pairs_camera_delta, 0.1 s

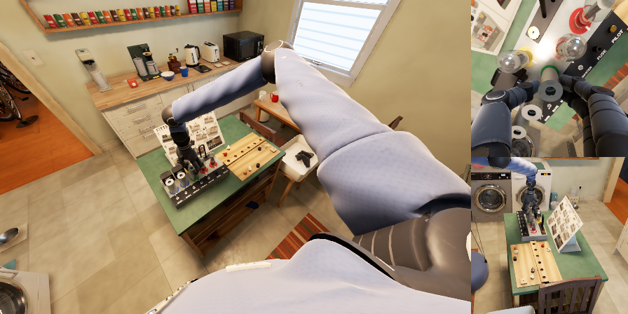R -252 68 901, -1 66 75, 94 26 -22, 31, tips 0 -28 176, 15 26 178, -15 26 177. Base. Head -17 49. Camera 1719, 1 -65 -76

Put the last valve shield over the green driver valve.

position x=+0 y=+4 z=+3 grip=-15 thumb thumb_x=+0 thumb_y=+20 thumb_z=-7 index index_x=+0 index_y=-18 index_z=-6 middle middle_x=+0 middle_y=-16 middle_z=-5 | base forward=+0 left=+0 turn_left=+0.0
